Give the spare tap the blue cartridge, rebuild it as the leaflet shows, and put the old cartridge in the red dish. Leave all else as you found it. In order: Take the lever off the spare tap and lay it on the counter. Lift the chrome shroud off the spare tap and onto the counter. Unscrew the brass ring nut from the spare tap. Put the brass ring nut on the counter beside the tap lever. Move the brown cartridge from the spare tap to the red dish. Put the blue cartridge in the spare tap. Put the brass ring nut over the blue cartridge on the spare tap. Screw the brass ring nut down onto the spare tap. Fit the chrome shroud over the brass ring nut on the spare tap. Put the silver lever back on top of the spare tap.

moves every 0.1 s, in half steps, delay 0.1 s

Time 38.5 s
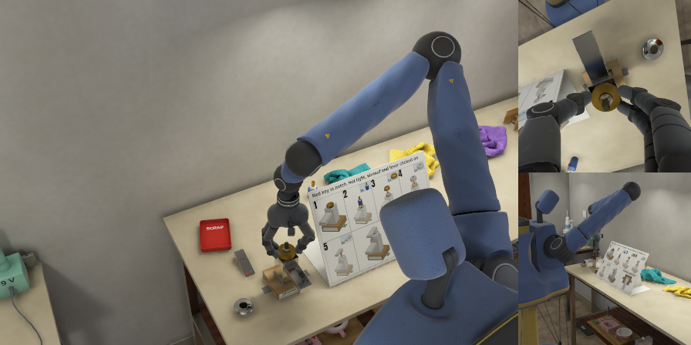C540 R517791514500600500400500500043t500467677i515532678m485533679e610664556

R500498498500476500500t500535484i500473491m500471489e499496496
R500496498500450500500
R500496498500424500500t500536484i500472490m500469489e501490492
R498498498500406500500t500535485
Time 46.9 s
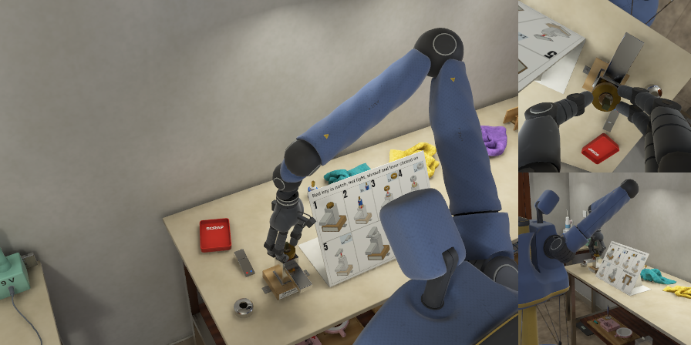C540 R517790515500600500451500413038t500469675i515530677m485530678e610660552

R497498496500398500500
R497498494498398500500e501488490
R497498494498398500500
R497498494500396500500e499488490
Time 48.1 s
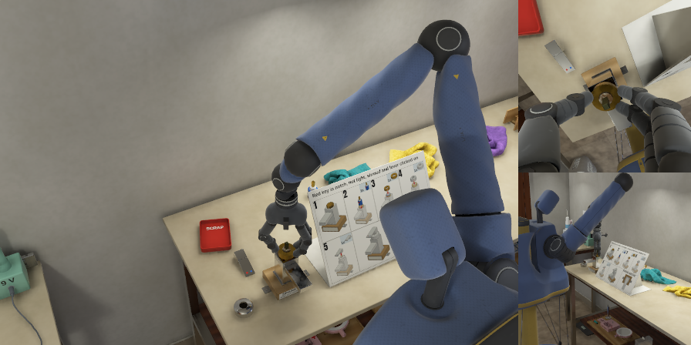C540 R516790515500600500599500512038t500470675i515530677m485530678e609650543

R501498494500398500500
R501498494500398498500e496488486
R501498496500398498500
R503498495500400498500e496486484
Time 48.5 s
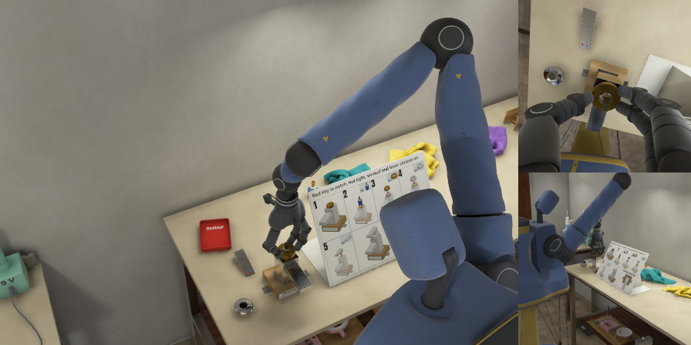C540 R516790514500600500566500575038t500470675i515530677m485530678e609648540

R503498495500398498500
R503498495500400498500e496486482
R501500496500410500500
R499506494500428500500t500526488i500473490m500475490
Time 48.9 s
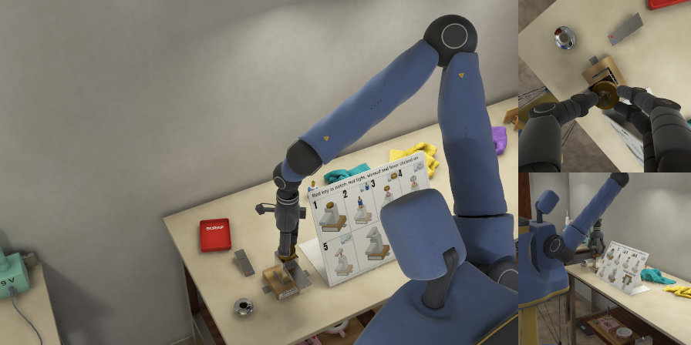C540 R517789514500600500502500600027t500478672i515529677m485527677e609645536

R499506496502454500500e491494493
Rt500525489i500473491
Ri500474491
hold
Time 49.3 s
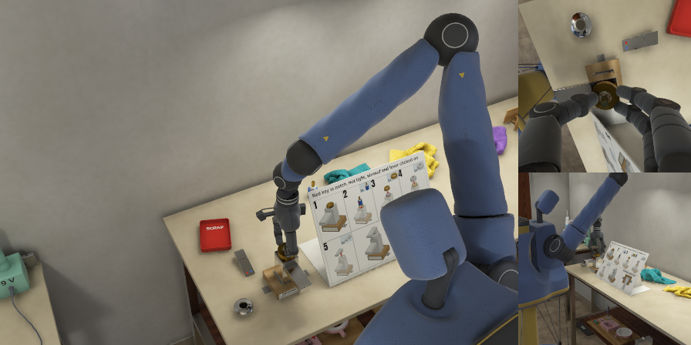C540 R516789514500600500482500598027t500478673i515528677m485527677e609643535

R501506494t500522491i500478493m500479493
R501502494502496500500t500509497i500491498m500491498
R501498494502494500500t500499500i500501500m500501500
R499498494502494500500t500498500i500502500m500502500
Rt500496500i500502500m500503500
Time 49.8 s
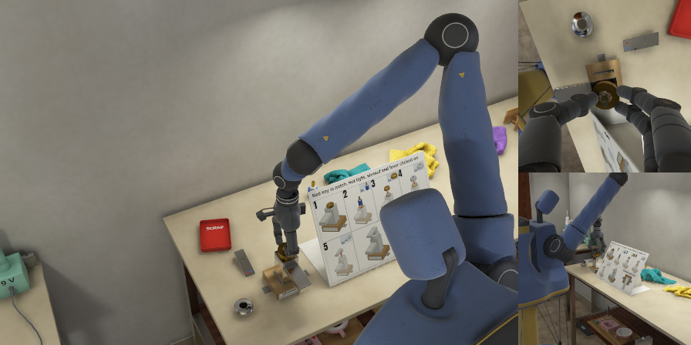C540 R517789514500600500479500598030t500478672i515531677m485530678e609643535

Rt500495501i500503500m500503500
Rt500488503i500506500m500507500
Rt500484504i500508500m500507500
R500498498500502500500t500484503i500505500
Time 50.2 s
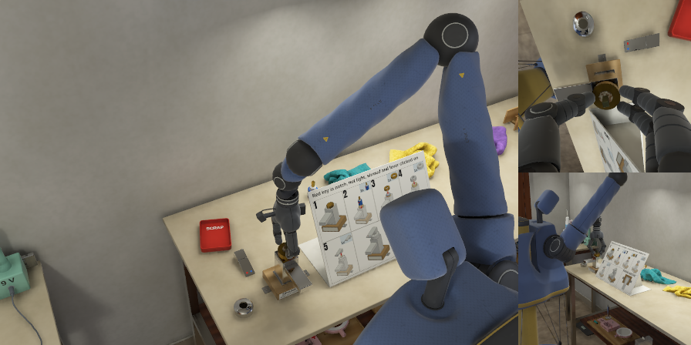C540 R516789514500600500479500598047t500467675i515536677m485536678e609643535

R500500498500518500500t500493501i500501500m500502500
R499500496500538500500t500499500
R499502496502562500500t500502500e498512512
R498502498502580500500
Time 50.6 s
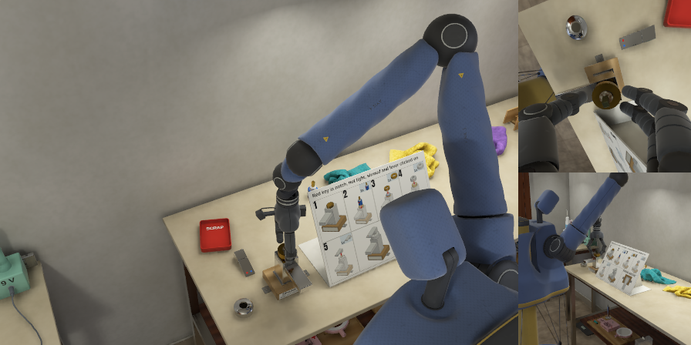C540 R517789514500600500504500600056t500460676i515538677m485538678e609644536

R498502498502590500500e498516518
R498502498500590500500
R497502496500578500500e500514516
R499500496500560500500
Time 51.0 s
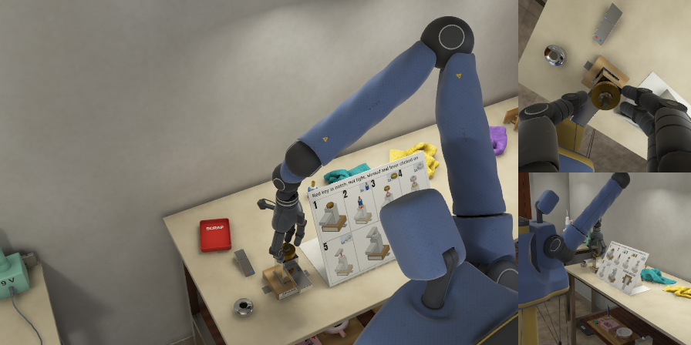C540 R516790514500600500561500579055t500461676i515538677m485538678e609647540

R499498496500536500500
hold
hold
R498500500t500502500i500498500m500498500
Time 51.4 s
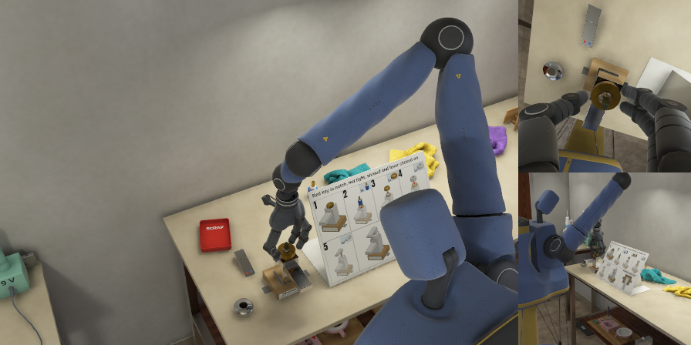C540 R516790514500600500573500568055t500461676i515538677m485538678e609648541

R496500501t500510500i500490500m500490500
Rt500511500i500489500m500488500
R498498498502500500500t500507501i500494501m500494501
Rt500508497i500495498m500494498
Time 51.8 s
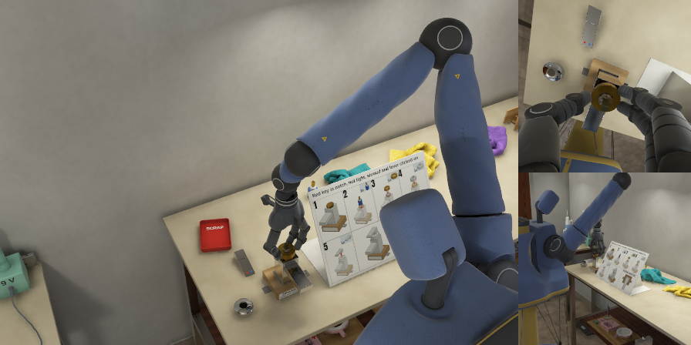C540 R516790515500600500573500568042t500467677i515531678m485532679e608648541

R500498498t500523491i500484495m500483494
Rt500536483i500473490m500472489
R500498498500498500500i500473490m500472489
R500498498500480500500t500537483i500471490m500469489
